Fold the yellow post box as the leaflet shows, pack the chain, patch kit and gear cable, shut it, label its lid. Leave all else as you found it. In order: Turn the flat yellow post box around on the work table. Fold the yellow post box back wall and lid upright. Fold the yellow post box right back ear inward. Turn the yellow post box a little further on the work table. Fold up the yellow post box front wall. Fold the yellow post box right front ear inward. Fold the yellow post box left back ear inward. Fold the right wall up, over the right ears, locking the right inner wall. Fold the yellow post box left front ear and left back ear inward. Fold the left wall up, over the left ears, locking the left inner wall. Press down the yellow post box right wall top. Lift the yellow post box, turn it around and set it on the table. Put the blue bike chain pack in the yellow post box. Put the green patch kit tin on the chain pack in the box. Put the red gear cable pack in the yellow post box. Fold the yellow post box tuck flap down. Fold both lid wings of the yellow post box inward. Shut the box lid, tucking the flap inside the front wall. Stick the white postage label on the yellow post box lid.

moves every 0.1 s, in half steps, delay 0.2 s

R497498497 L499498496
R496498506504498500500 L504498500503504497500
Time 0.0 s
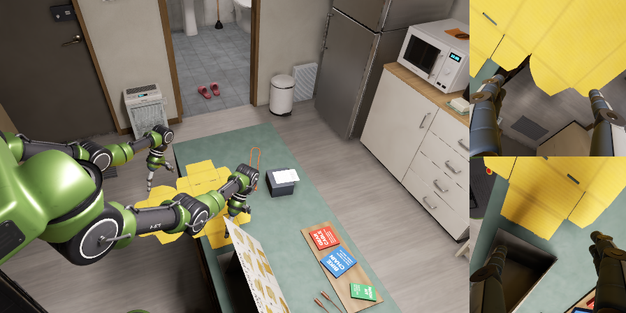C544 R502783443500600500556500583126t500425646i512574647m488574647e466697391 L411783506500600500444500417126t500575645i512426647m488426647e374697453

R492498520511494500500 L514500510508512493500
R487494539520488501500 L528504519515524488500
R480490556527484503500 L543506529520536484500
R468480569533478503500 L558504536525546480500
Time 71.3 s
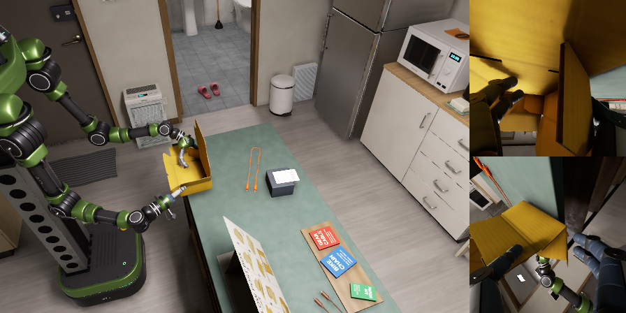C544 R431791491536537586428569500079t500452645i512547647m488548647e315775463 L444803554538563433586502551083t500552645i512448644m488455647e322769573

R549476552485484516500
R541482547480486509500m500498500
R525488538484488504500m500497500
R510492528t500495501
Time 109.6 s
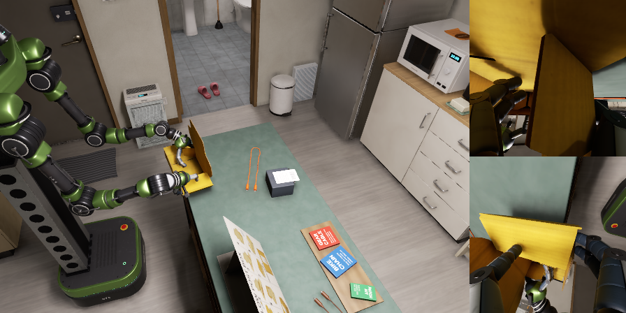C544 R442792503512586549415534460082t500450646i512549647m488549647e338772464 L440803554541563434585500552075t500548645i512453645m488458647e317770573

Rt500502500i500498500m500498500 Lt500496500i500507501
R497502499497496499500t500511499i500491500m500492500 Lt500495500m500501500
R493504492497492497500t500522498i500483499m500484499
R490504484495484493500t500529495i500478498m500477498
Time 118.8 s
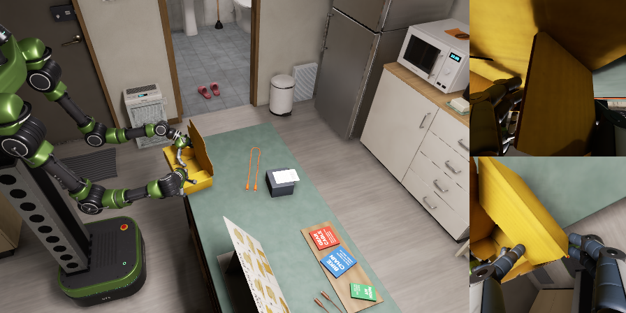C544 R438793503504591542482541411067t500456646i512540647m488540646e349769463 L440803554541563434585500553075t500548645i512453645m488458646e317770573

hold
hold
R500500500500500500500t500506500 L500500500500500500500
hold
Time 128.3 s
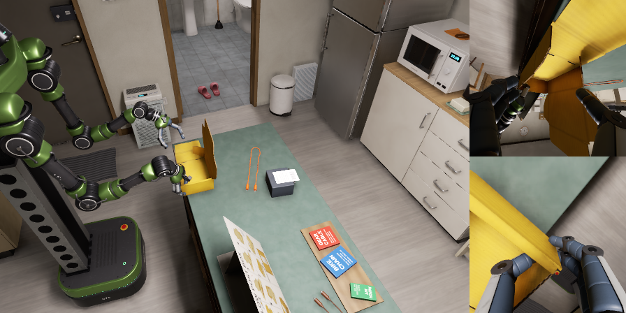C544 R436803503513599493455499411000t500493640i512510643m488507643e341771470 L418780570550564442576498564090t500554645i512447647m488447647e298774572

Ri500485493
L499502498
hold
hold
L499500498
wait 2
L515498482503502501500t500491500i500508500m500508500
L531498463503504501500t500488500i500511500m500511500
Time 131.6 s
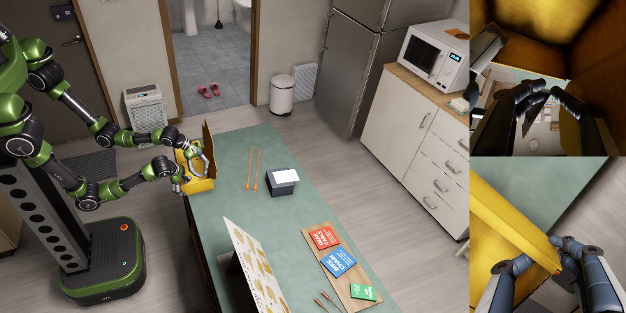C544 R436803503513599493455499411000t500493640i512510643m488507643e340771470 L461782509539571441584499554007t500513645i512489646m488489646e342757555

hold
hold
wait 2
Rt500513494i500484492 L498498501
L499498503
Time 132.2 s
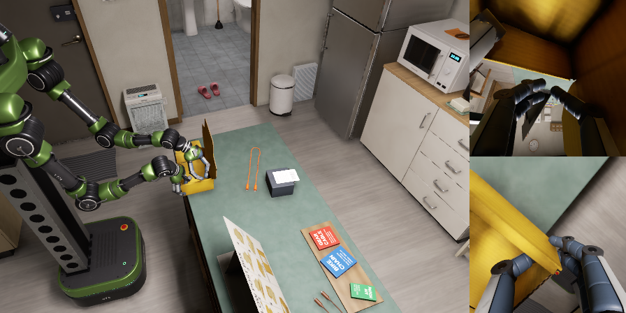C544 R436803503513599493455499411000t500493640i512510643m488507643e340771470 L461782508539571441584498554007t500513645i512489646m488489646e342756554

hold
hold
L497508499500502500500
L499516496500504500500
L499520496
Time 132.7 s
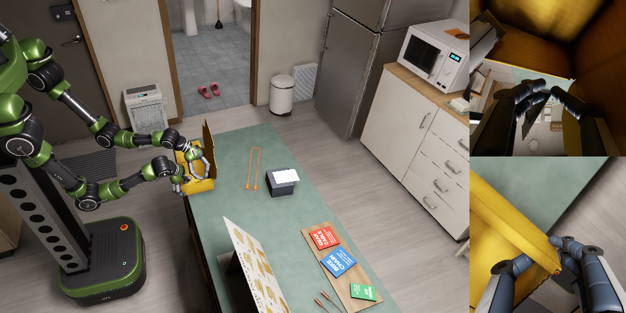C544 R436803503513599493455499411000t500493640i512509643m488507643e340771469 L461782508539571441584498554007t500513645i512489646m488489646e342756554

L499520498
L498518501
L496518501i500499501
L496522501
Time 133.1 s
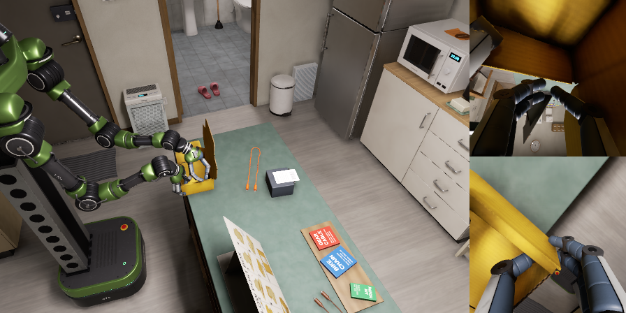C544 R436803503513599493455500411000t500492641i512509643m488507643e341771470 L461785508538571440585498552007t500513645i512489646m488489646e342756555

L497526503
Rm500491496
L499526503i500497502
hold
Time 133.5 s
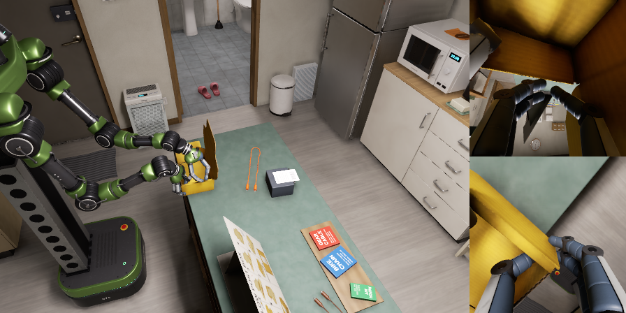C544 R436803503513599493455500411000t500492641i512509643m488506643e341771470 L461786507539570440585498552007t500513645i512490645m488489646e342756555

L497526503i500497503
L497526503
Li500496504
L497528503
L497532503
L497538503
L497542503i500495504
L497544503
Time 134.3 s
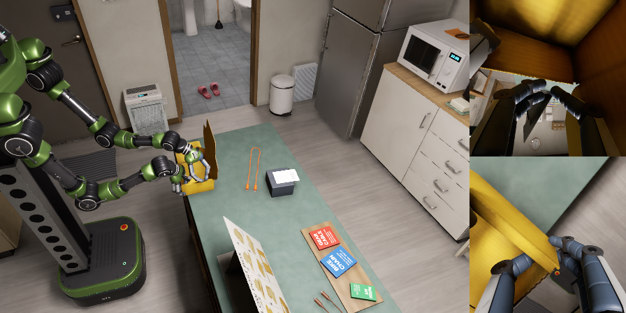C544 R436803503513599493455500411000t500492641i512509643m488506643e341771470 L461786507539570439585498552007t500513645i512489645m488489646e342756555

hold
hold
L496528501i500494505
L494514502
L492504503i500493505
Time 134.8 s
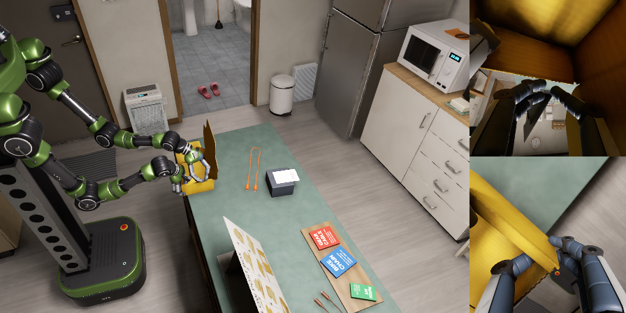C544 R436803503513599493455500411000t500492641i512509643m488506643e341771470 L461786507539569439585499552007t500513645i512490645m488489646e342756555

L492498503i500492504
L491496503
L491498503i500491503
L492502503i500493502
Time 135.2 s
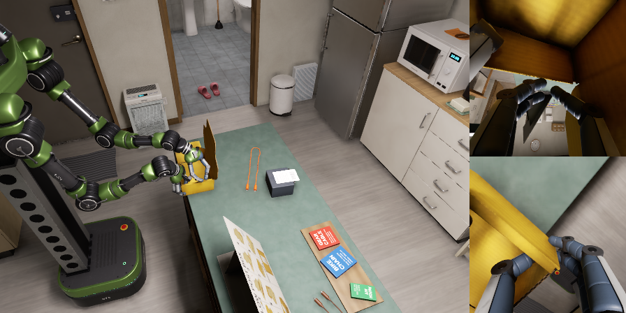C544 R436803503513599493455499411000t500492641i512509643m488506643e341771470 L460785508538571440585499553008t500513645i512487649m488489646e341757555

L496510501i500496500
L496516501
Rt500514493m500492497 L496524501i500498499
L494532502
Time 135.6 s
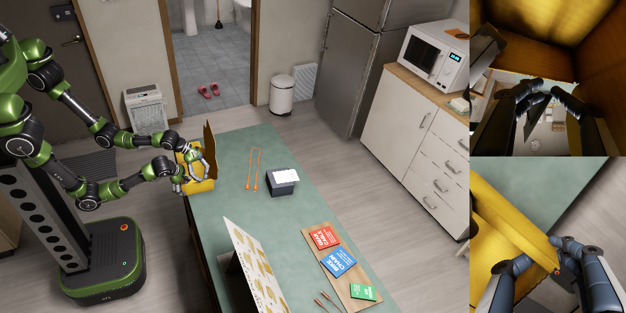C544 R436803503513599493455500411000t500492641i512509643m488506643e341771470 L460785508538570440585498552009t500513645i512485648m488489646e341757555

L495536504i500499500
L495536504i500499501
L496536506i500499501
Li500500502
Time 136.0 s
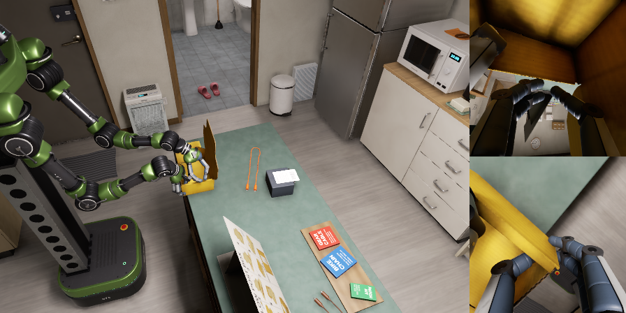C544 R436803503513599493455500411000t500492641i512509643m488506643e341771470 L460786507539569439585499552009t500513645i512486646m488489646e341757555

hold
Li500500503
hold
L496526508i500500503
L498510505
L498494507i500501503
L498484507
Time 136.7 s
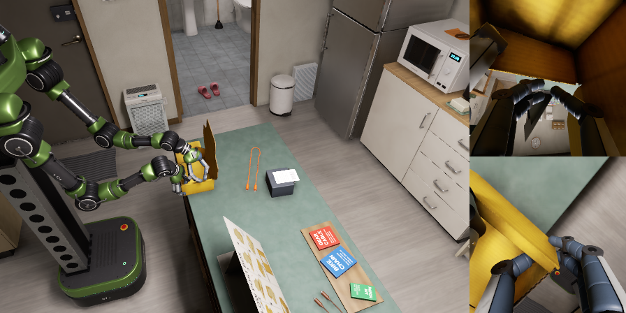C544 R436803503513599493455500411000t500492641i512509643m488506643e341771470 L460785507538569439585499552008t500513645i512487647m488489646e341757555

L499480509i500501501
Li500502499
L500492504i500501498
L498504501
